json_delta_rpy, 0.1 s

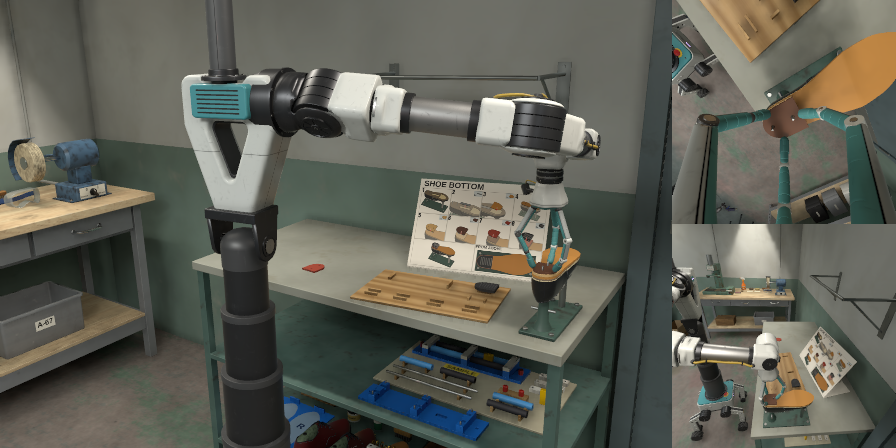R 441 -572 982, 2 -2 -100, 37 -93 2, 48, tips 0 -30 198, 27 16 199, -26 16 198. Base. Camera -1046 -797 1501, 85 45 -27, 46 -88 -3

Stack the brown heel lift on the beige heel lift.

{"arm": {"grip": 0.39, "thumb": {"thumb_x": 0.0, "thumb_y": -1.4, "thumb_z": 0.0}}}
